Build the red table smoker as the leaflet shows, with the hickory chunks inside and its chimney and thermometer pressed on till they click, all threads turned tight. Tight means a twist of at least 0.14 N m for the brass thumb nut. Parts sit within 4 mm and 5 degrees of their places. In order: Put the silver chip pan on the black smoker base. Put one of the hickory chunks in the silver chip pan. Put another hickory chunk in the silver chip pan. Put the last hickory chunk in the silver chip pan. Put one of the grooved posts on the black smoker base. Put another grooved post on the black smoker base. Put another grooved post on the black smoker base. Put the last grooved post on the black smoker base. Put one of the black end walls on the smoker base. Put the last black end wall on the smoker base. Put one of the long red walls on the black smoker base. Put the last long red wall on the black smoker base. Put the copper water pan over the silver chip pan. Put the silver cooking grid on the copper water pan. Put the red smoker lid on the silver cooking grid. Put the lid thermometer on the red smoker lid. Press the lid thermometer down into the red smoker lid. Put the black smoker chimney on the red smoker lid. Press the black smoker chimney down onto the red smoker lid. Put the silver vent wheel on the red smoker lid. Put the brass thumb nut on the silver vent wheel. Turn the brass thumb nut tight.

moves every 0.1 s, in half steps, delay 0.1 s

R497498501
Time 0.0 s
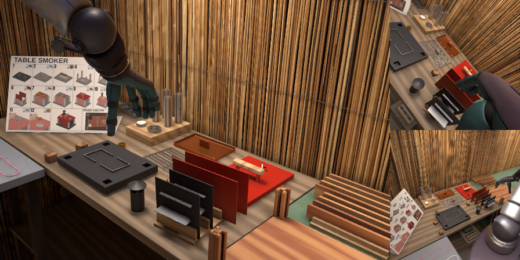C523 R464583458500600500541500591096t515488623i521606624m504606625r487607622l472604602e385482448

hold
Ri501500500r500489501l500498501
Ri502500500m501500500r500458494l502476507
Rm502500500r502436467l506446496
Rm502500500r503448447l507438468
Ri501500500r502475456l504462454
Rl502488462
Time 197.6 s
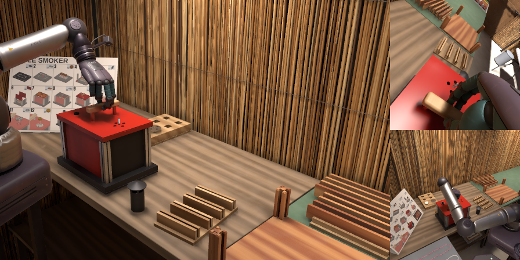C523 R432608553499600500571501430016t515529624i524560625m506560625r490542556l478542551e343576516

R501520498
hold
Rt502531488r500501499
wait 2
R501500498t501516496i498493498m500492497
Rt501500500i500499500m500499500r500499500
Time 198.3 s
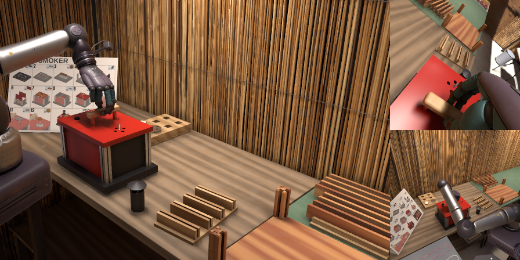C523 R432611553499600500571501430016t515529624i524560625m506560625r490543556l478542551e343578516

R498498499t500498500i500502500m500502500
Rt500496500i500504500m500504500
Rt500491499i500512499m500512499r500499502l500499501
Rt500483499i500522499m500522499r500499504l501497503
Rt500488500i500517500m500517500r500499507l500498504
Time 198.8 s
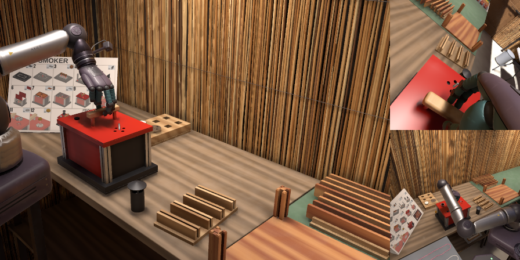C523 R431611553499600500571501430031t515522624i524568625m506568625r490541557l478542551e343578516

R502494496i500509500m500509500r500499506l501498506
R502478496e502498501
R502460501500498500500r500500502l501500504
R505452515500488500500r500500502l500500502
R508456532500476500500r500500502
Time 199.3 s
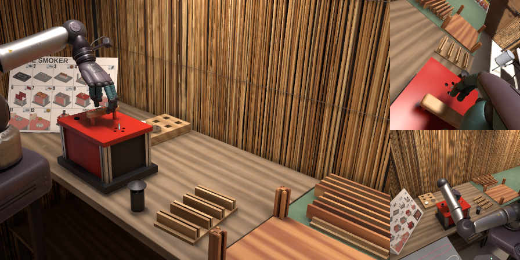C523 R432608553499600500572501430055t514512624i524581625m506582625r490540564l479539558e343577516

R514468554500464500500l500500501
R517482568500456500500e517486511
R520494578500452500500e519492512
R521502580502450501500e521496513
R520506582503450499500
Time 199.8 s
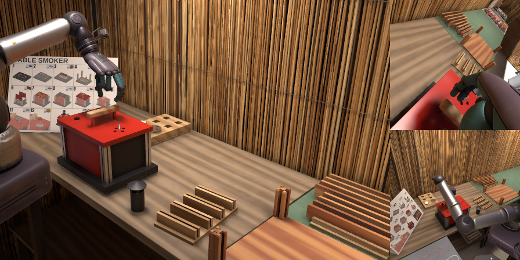C523 R435603565499600499588500452055t514512624i524581625m506582625r490540565l479539560e346573518

R523510581503450499500
R520514582503448499500
R521516580502448501500
R521520580500448500500e530498517
R519520579502450501500e532502518
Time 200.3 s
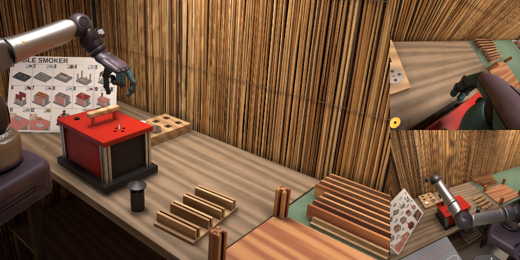C523 R439606582499600499599501486055t514512624i524581625m506582625r490540565l479539560e351571521

R519524579503450499500
R520526578503450499500
R521528576503450499500
R521530576502450501500
R519534575502450501500e546504519
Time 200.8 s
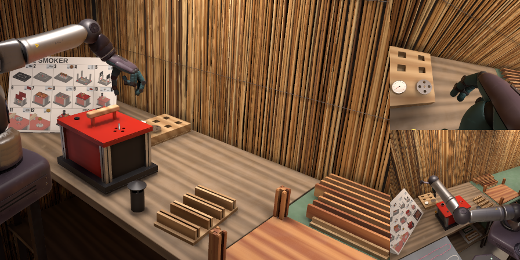C523 R444611599500600499598501521055t514512624i524581625m506582625r490540565l479539560e358570524

R519536573502448501500
R518540572503448499500
R518544570503448499500
R516550565503450499500
R516554561502450501500
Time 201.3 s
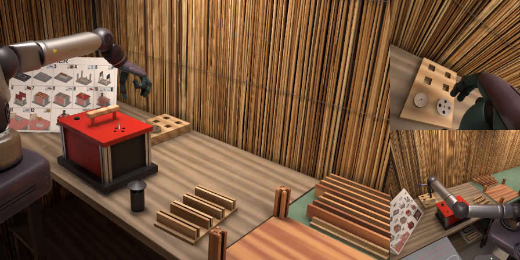C523 R447619614500600499584500554055t514512624i524581625m506582625r490540565l479539560e368570528

R514562554502450501500
R515566547502450501500e567520515
R511568537502452501500e560526512
R509564525502458501500
R505552513502466501500
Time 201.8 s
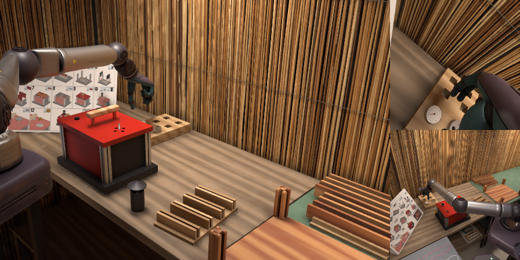C523 R450632624500600499561501579055t514512624i524581625m506582625r490540565l479539560e381573531

R504540506502476501500
R502524501503484499500
hold
hold
R501500498500500500500
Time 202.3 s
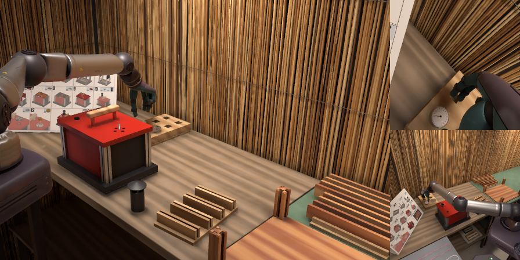C523 R451639626500600500549500587055t514512624i524581625m506582625r490540565l479539560e386575531

hold
hold
R502498496
R502504496
R503518497
R503534499
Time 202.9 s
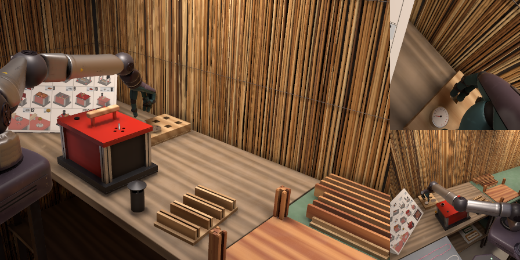C523 R451639626500600500549500587055t514512624i524581625m506582625r490540565l479539560e386575531

R503548499
R501550498499500502500
R501546498
R502532496
hold
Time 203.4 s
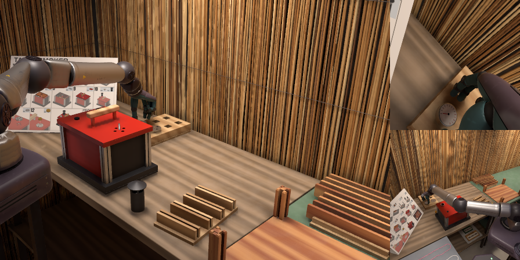C523 R451648627500600500549500587055t514512624i524581625m506582625r490540565l479539560e388579531

hold
hold
hold
Rt501505500i500495500m500495500
hold
Rt500505500i500495500m500495500
